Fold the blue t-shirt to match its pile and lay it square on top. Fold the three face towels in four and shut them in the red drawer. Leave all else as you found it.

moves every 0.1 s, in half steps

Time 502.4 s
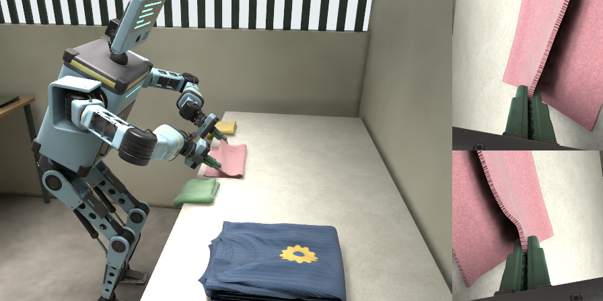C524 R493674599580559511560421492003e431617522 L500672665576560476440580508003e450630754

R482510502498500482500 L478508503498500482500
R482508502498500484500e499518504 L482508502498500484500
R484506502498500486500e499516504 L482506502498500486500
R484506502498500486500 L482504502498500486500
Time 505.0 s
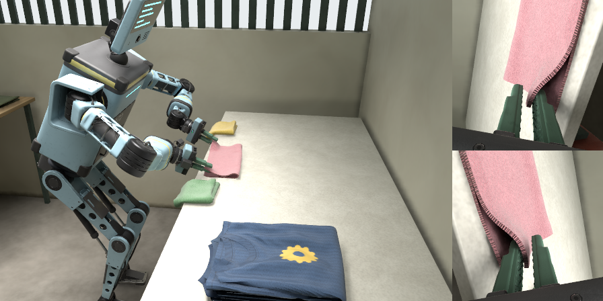C524 R484676601590543510543410494012e430626523 L489675667586543474457590506014e444638756

R498492500 L498492502
hold
hold
hold
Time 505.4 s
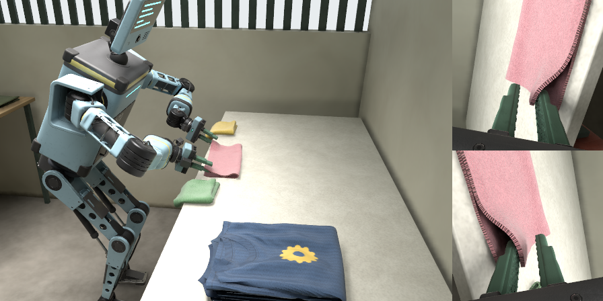C524 R483675601590543510543410494020e430626522 L489674667586544474456590506020e444637757

R494500497500498502500 L497500504500502500500
R485498492502494502500 L489500510498504502500
R478496487504492501500 L484498516496508503500e482478529
R474496483506490501500 L481498521496510503500
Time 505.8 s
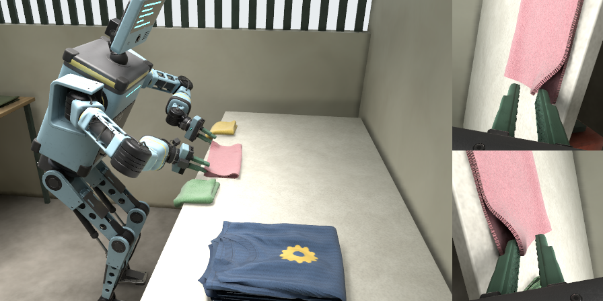C524 R480674599589544514545411494020e426624519 L487673670585544470455589506020e441635760

R472496484506490501500 L481498523496510503500
R472498484504490503500e465484468 L479500521495510505500
R476496487504492501500e472484473 L482500519495510505500
R483496490504494501500 L488500514496508503500
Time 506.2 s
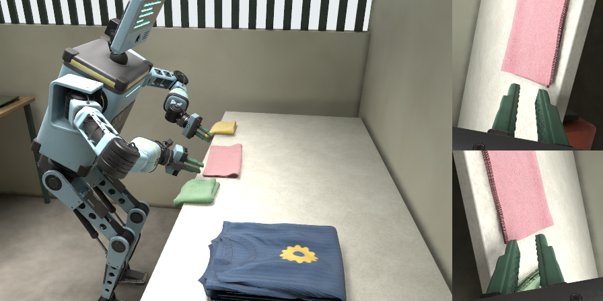C524 R474673596587544522546412494020e419621512 L483673674581545463453588506020e435630768

R491500493
R498500498500498500500
L500500500
hold
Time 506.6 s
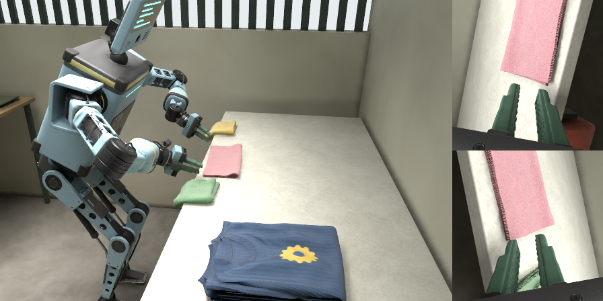C524 R473673595587544523547412494020e417621511 L482673675581545462453588506020e433629769

R500498500 L500498500500500500540
R501488496504496503500 L504490497500500500540
R503478494507490505500 L506480497500500500540
R505472493507488505500 L505474495500500500526
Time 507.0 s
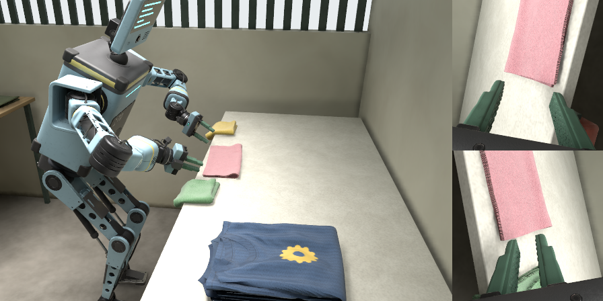C524 R474670594584545529549413494020e414618508 L483670674580545462453588506062e434628769

R503472494507488507500 L507474495
R501478492507490507500 L509480493499498504500
R501482492507492505500 L509486493497494508500
R501484490504494503500 L507488491495492511500
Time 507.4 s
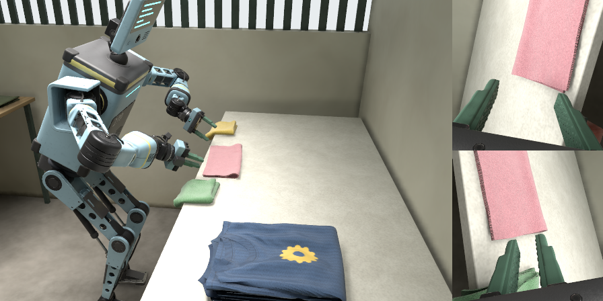C524 R474666593580547536553415493020e408612504 L484666673580547463451587504066e436627768

R499484490503496504500 L507490489494490513500
R497486490503496504500 L508490487494488515500
R498486488505496505500 L508490485494486517500
R498486486505496505500 L508490483492486519500
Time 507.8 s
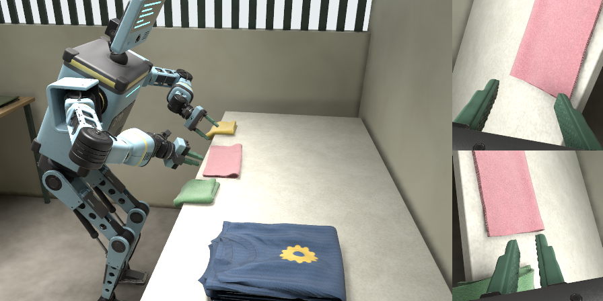C524 R474662590577549540556418492020e404609502 L486664669577555468440580494066e441627764

R498484486505494505500 L510488481490486519500e533492473
R498486486505494505500 L509490477491484521500e538492465
R498486484505494505500 L508490473491482523500e539496460
R498486484505494505500 L508490469489482524500e539498457
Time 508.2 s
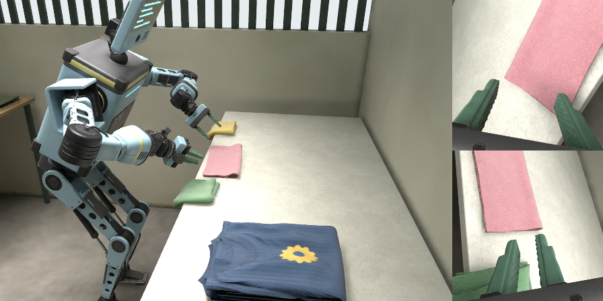C524 R473659587573551545560420492020e397605499 L488662664570565472429568480066e449625757

R498486484505494505500 L505492465489482524500
R496488482507494505500 L507492463489482526500
R496486482507494505500 L507492459490480528500
R496488482505494507500 L506494457488480528500
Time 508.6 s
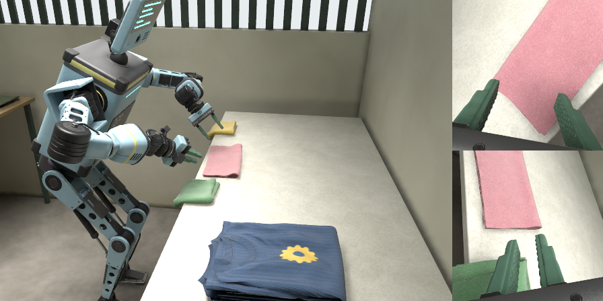C524 R473656584570551550563423491020e391602497 L489660657562575475422553466066e457626746

R496488482505492507500 L506494455488480528500
R496488482507492507500 L506496453488478528500
R496488482507492507500e476484499 L506498451488478528500
R494488483507492507500 L506500451488478528500
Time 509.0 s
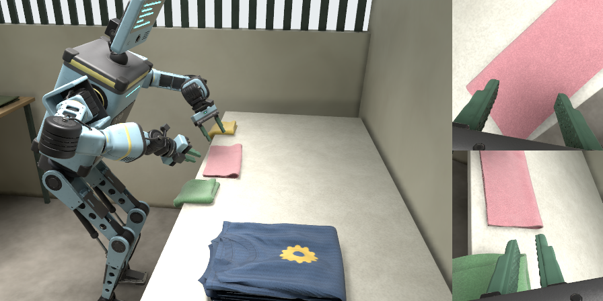C524 R472653579563552557568427491020e386598497 L490659645547585477420529447066e463627734

R495484480507494507500 L508500453490478528500
R499484478505496507500e482484498 L506504455495474523500e520502441
R499484480505498507500e475506497 L506504455500470518500e521496431
R495484480505496507500e473514496 L508508455504470516500
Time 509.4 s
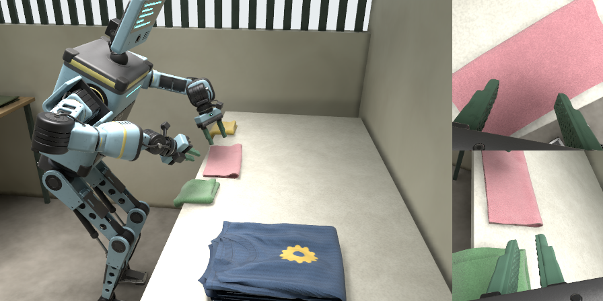C524 R471650575560553560572431490020e382595496 L492660636537591481428515433066e467627721

R496482482505496505500 L508510455506470515500
R496486484503496506500 L506512457506470515500
R496486484503498506500 L504514457506470513500
R496486482505498505500 L502516457506472513500
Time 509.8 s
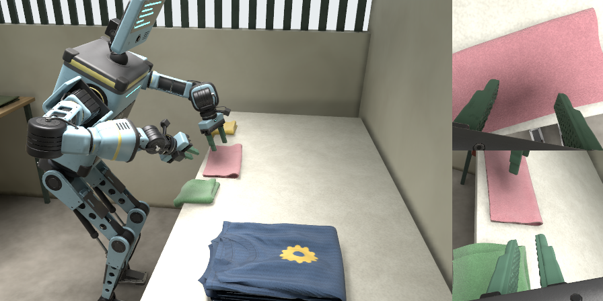C524 R470646571556554563575435490020e377598495 L493663625527596494445511417066e469627704

R496488482505498505500 L503516459504474514500
R496490486503498504500 L503516459504476512500
R498490486503498504500 L503518461503476510500
R498488486503498504500 L503518463503478510500
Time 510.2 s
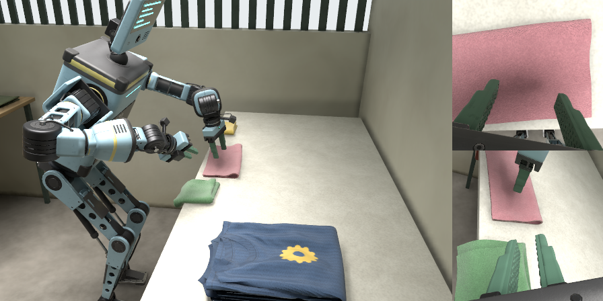C524 R470644568553554565577437490020e374600495 L494666618520598501459509409066e468628690

R496490488503498504500 L503518465503480510500
R496492488503498504500 L502516467503482510500
R498492488503498504500 L502516467503482510500
R499492490503498504500 L502514469503484508500
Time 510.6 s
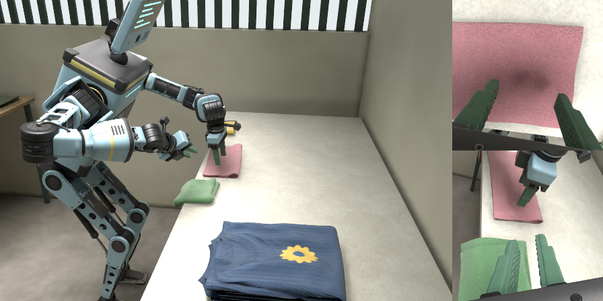C524 R469642565550554567579440490020e372601495 L494670609510599507473509404066e465627679

R497492492503498504500 L500514472503484506500
R499494492 L501514474503486506500
R499494490500500502500e496508501 L501514476503486506500
R499494490501498504500e496510501 L503514475501486506500e487486461
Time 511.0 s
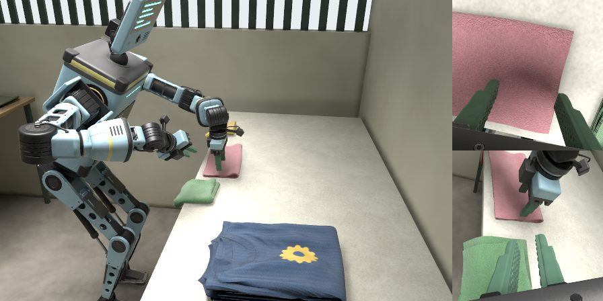C524 R469641563549555568580442490020e371602495 L494674604504599510483510402066e461626669

R497494492 L501514478501488506500
R497498496502500502500 L500506486
hold
R500500500500500500500 L502500500500500500500
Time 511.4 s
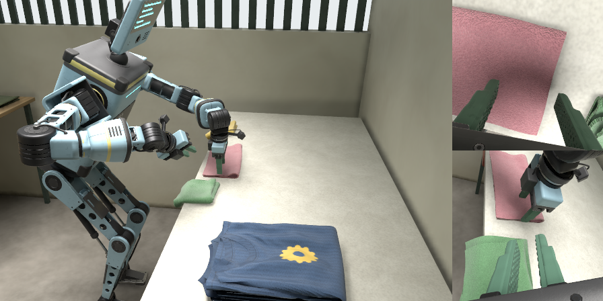C524 R468640562548555569581443489020e371603495 L494675601501599510487510401066e459624664

hold
L500500500
hold
L500512500
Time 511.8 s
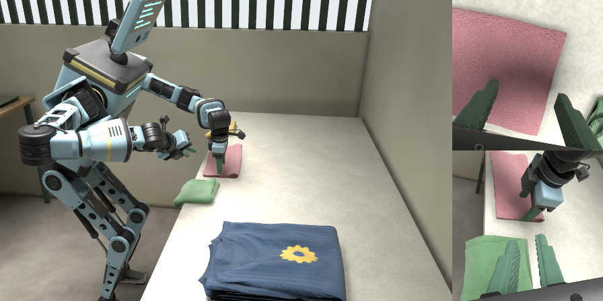C524 R468640562548555569581443489020e371603495 L495675601501599510487510401066e459624664

L500524500
L500528500502500500500
L500526500
L500516500
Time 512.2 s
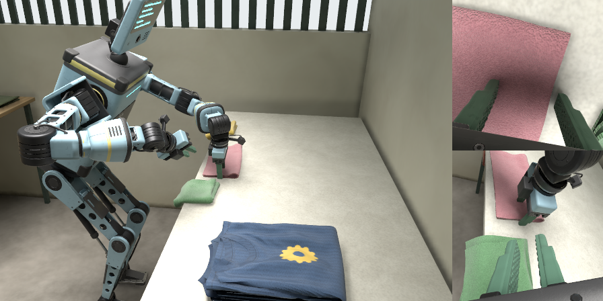C524 R468640562548555569581443489020e371603495 L495681601501599511487511401066e458626663

hold
hold
L500504500
L500506500
hold
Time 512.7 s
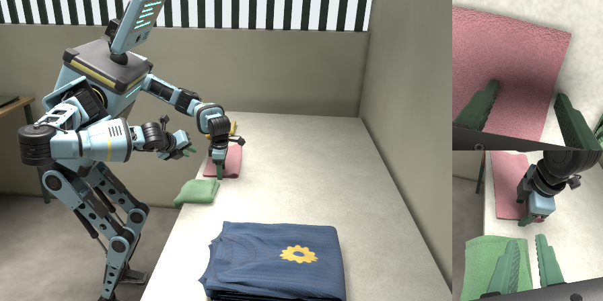C524 R468640562548555569581443490020e371603495 L495681601502599511487511401066e458627663

hold
L500504500
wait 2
R502500500 L501504508504500499473
L502504514508500499500
L503504520510500499500
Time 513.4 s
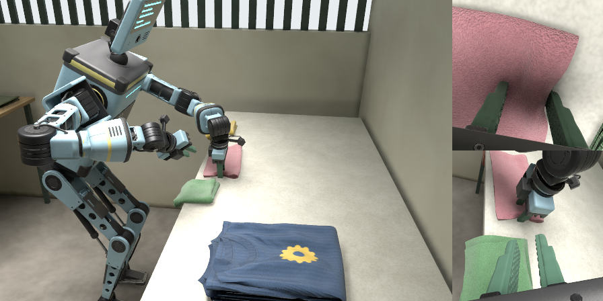C524 R468640562548555569581443489020e371603495 L495682603502599514487514402039e458627663

L503504520510500499500
L504502514508498499497
L503504508
L503504504502500500500
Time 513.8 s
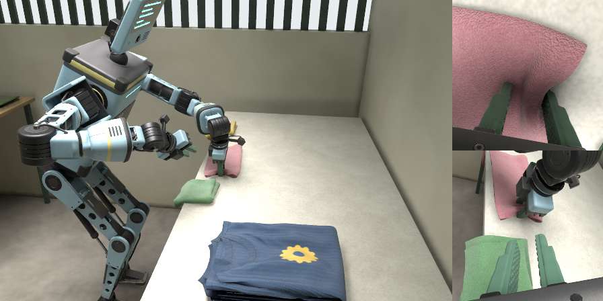C524 R468640562548555569581443489020e371603495 L495681604502598517487518402036e458626662

hold
L503504504502500500490
L503504506504500499490
L501502508506500499490
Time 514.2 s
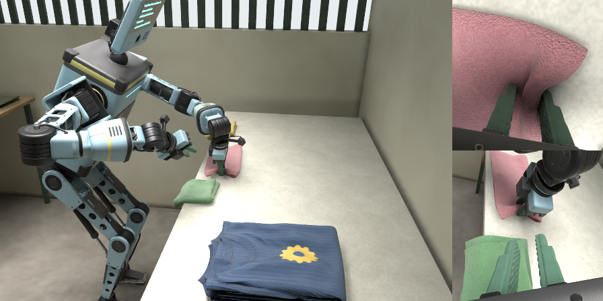C524 R468640562548555569581443489020e371603495 L495682605502598518487518403027e458626662

L501502508506500497490
L501500504504500497491
L500500502502500500491
L500502498500500502494
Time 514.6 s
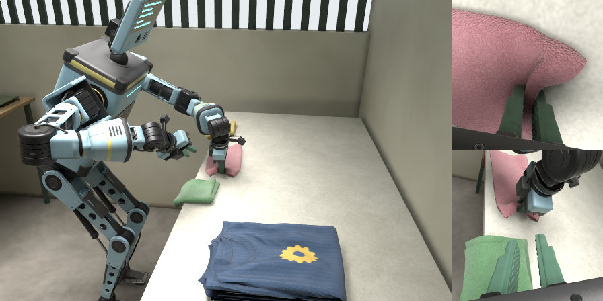C524 R468640562548555569581443490020e371603495 L495681606503598522488522403010e458626662

L498504498500500500494
L498504498500500500495
hold
hold
hold
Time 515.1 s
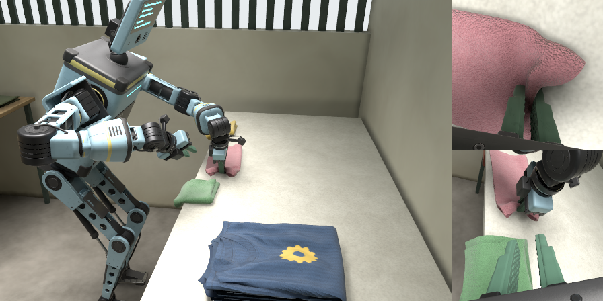C524 R468640562548555569581443489020e371603495 L495681606503598522488522403009e457626661

L498496500494500501500
L498488502490500501500
L501482506488502504500
L501480506488502504500
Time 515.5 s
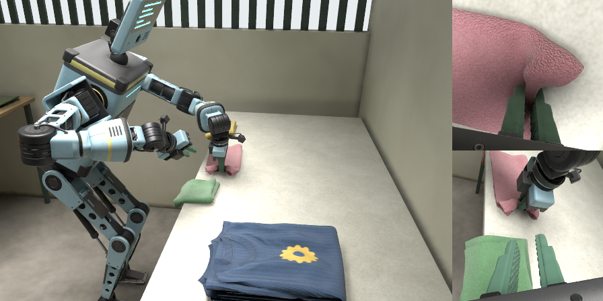C524 R468640562548555569581443489020e371603495 L495679607502599517487517402009e460627666

L501478508486500502500
L499478510486500502500
L502478512484500502500
L502478514484500502500
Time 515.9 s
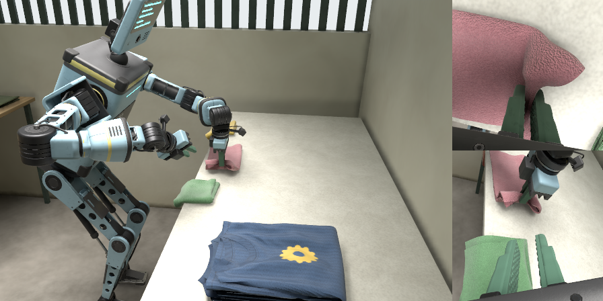C524 R468640562548555569581443489020e371603495 L496674609501600506487506401009e463628675

L502476516482500504500
L500474518478500505500e513506555
L501474522476500503500
L501476526476500503500
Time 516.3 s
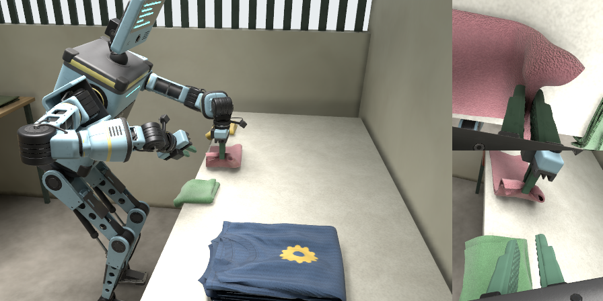C524 R468640562548555569581443489020e371603495 L496668613500600491487491401008e466630686

L502480530476500505500
L505480534474500505500
L505480538473500506500
L504482544472500504500
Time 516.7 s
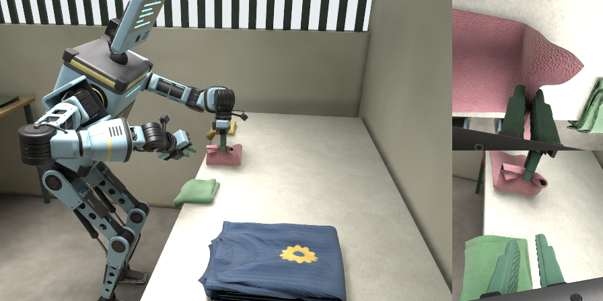C524 R468640562548555569581443489020e371603495 L497664621497596472488472405008e466635700

L504488546472502504500
L506494544473502506500
L506500542474500505500
L504504542474500503500
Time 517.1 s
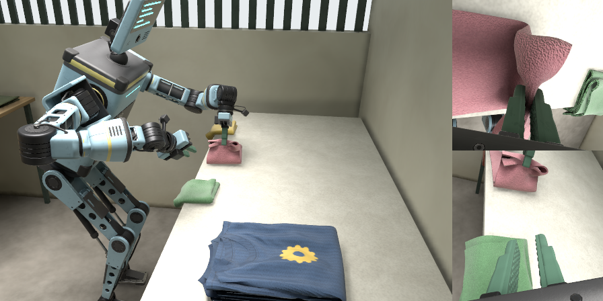C524 R468640562548555569581443489020e371603495 L498662630494588454489453412008e462641715

L503508540474500503500
L505510536474500503500
L504512532476500505500
L502512532480500505500
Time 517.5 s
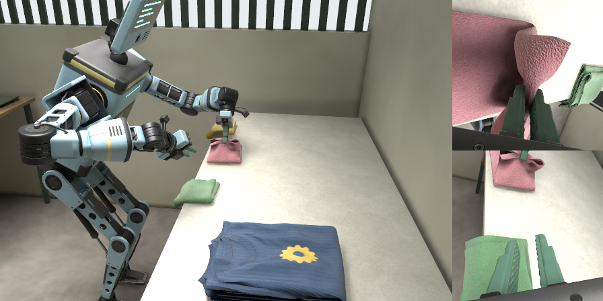C524 R468640562548555569581443489020e371603495 L499663638492578438490438423008e456648726

L504512530482500502500
L504512528482502502500
L501514524484502502500
L501514522486500502500
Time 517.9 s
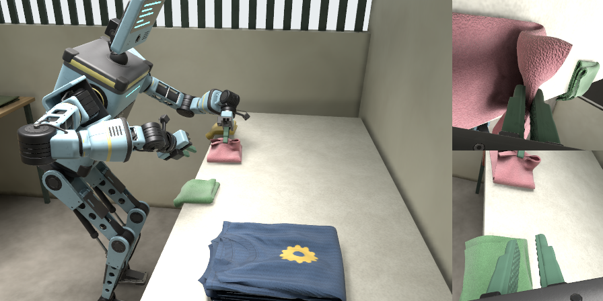C524 R468640562548555569581443489020e371603495 L499666644491570430491429430008e450652732

L502512518486500502500
L502512518488500502500
L502514518490500501500
L502512516490500501500
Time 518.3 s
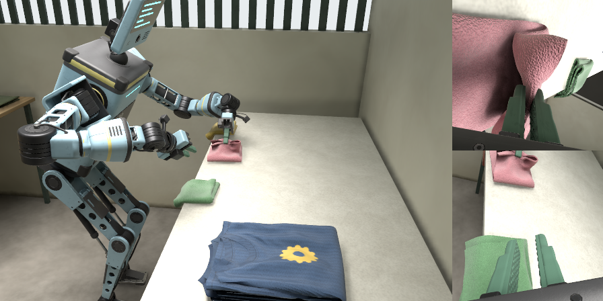C524 R468640562548555569581443489020e371603495 L500669649490563423491422438008e446655735

hold
L498502502
hold
hold
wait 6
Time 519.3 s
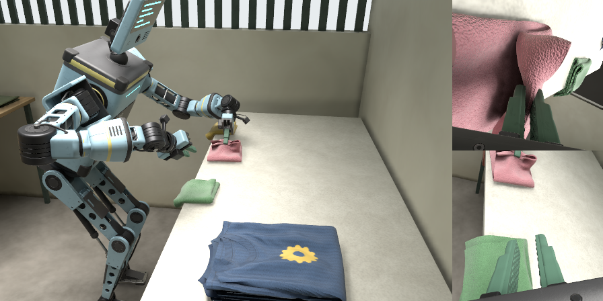C524 R468640562548555569581443489020e371603495 L500670650490561421492421439008e445656736

L501502504
L501506510498502500500
L500510516498502502500
L501510520498502502500
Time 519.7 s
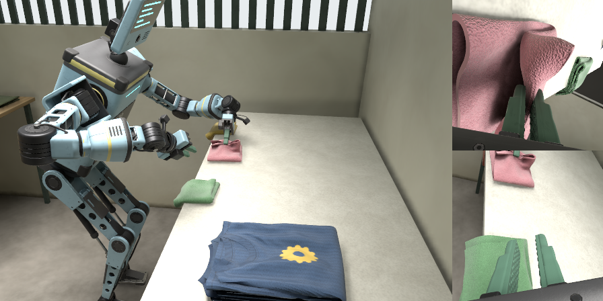C524 R468640562548555569581443489020e371603495 L500671652489560421492420440008e444656737

L501510522
L501510520498504500500
L500510516
L502506512
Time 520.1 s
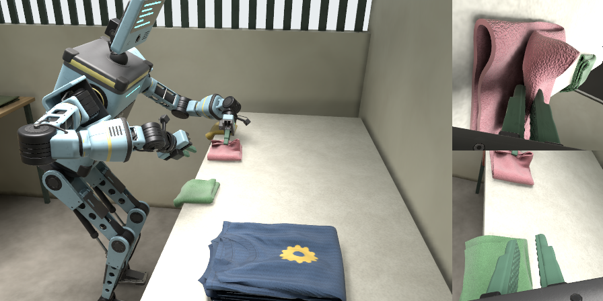C524 R468640562548555569581443489020e371603495 L500673656487560421491420441008e443656738

L501504506
hold
hold
hold
L500496502500500500521
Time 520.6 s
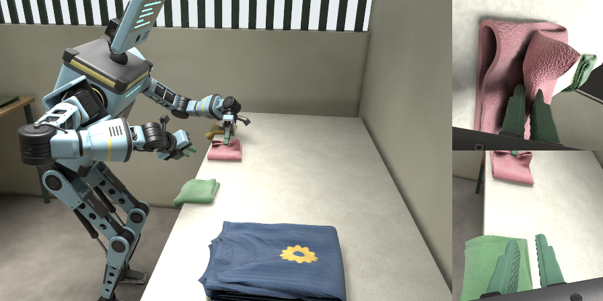C524 R468640562548555569581443489020e371603495 L500673657487560421491420441008e443656739

L501494504
L501492504
L500494502
L500496502
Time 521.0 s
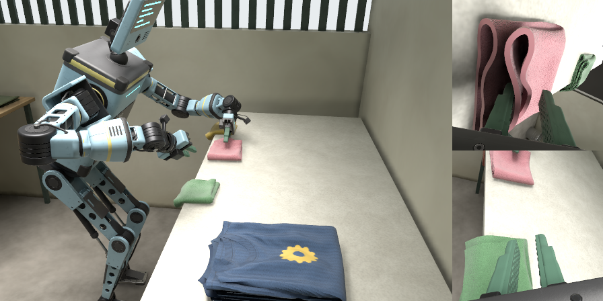C524 R468640562548555569581443489020e371603495 L500672657487560421491420441029e443656739

hold
hold
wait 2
L501500508
L502500518
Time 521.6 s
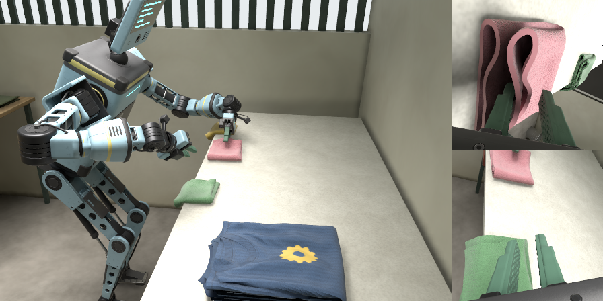C524 R468640562548555569581443489020e371603495 L501672659487560421491420441029e443656740

L503500526
L504500530
L505500536
L505500540
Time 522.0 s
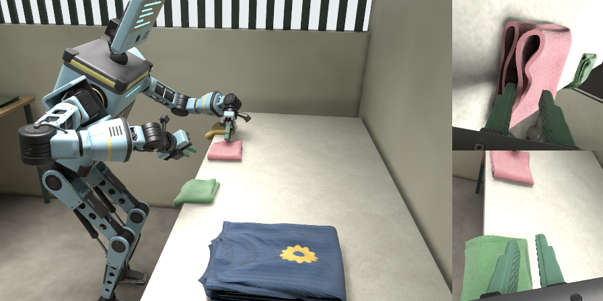C524 R468640562548555569581443489020e371603495 L501672666487560421491420441029e442655743

L505496536
L504490532
L503488526
L502490518
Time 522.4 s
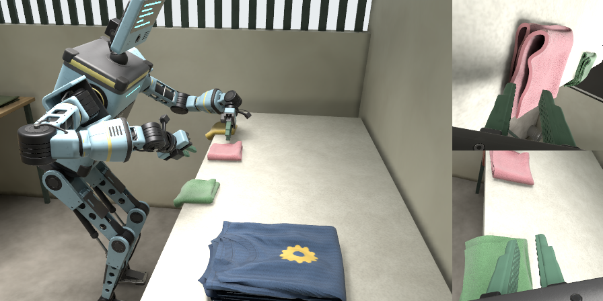C524 R468640562548555569581443489020e371603495 L502670672487560421490420441029e441653746

L501494510
hold
L502500500
hold
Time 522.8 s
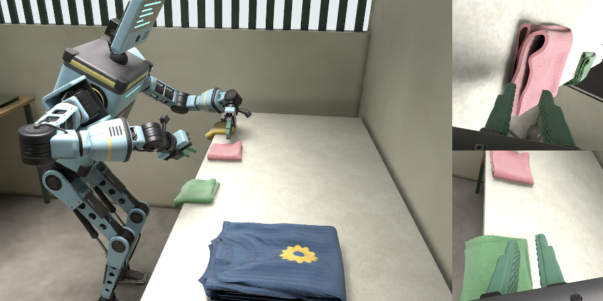C524 R468640562548555569581443489020e371603495 L502669673487560421490420441029e441652747

L500500500502500502528
L500492498506500499500
L499482496512498498500
L499476494516498498500
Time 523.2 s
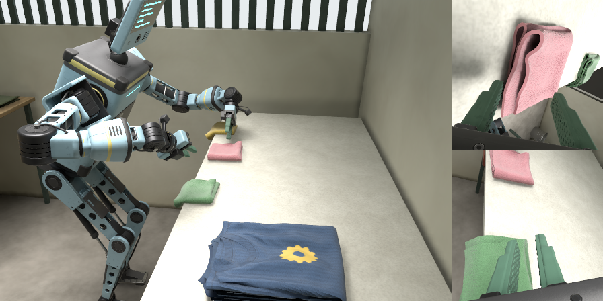C524 R468640562548555569581443489020e371603495 L502667672488565425491424436057e442651747

L501474492518498498500e521474503
L501476490520498497500
L500478488524496495500
L500486482527496494500
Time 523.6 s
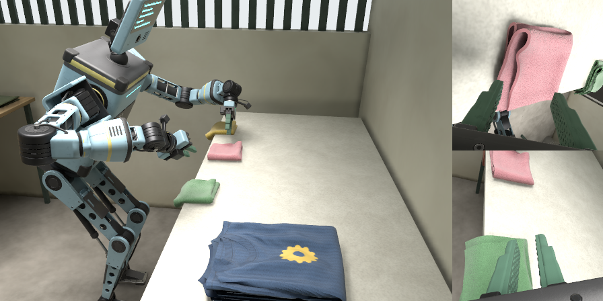C524 R468640562548555569581443490020e371603495 L502662670492576436490436424057e447646747

L497496476530498496500
L496504468534500495500
L497506460536500495500
L496508456535500493500
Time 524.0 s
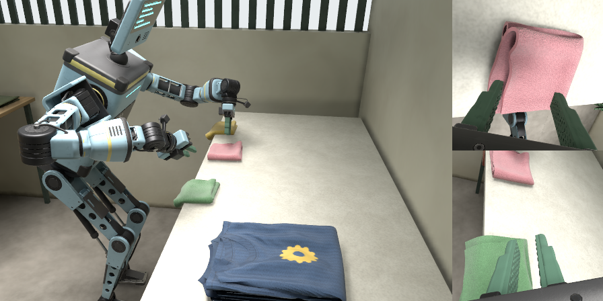C524 R468640562548555569581443490020e371603495 L502663664494589454489454412057e454641739

L496510454533500494500
L496512456534500495500
L497514460532500496500
L498516468527500494500e526474452
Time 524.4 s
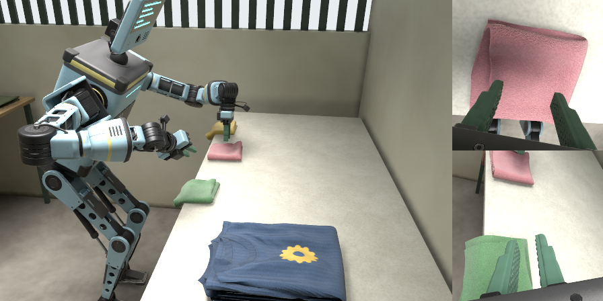C524 R468640562548555569581443489020e371603495 L501666653497598481488480403057e462638726

L497520476524500495500e524468465
L498530482520500497500e514482470
L498540486516500498500
L500542488514500498500
